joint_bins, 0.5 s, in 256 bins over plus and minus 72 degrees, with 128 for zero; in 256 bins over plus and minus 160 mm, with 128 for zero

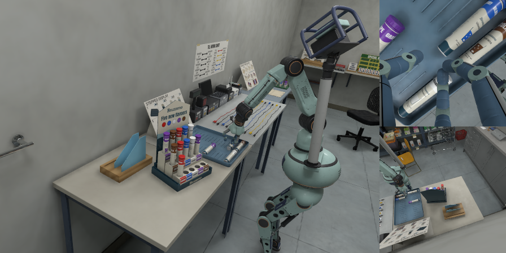R joints -37 22 118 -37 38 -131, 377 206 82, 21 -21 -95, -93 -34 -13, 22, tips 0 -39 146, 7 4 147, -8 5 147. Torso joints 278. Base. Camera -80 1707 853, 41 -81 -41, -86 -49 11

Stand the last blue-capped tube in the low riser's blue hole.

161 123 134 178 120 85 38 128 128 128 128 128 128 128 128 128 128 128 128 128
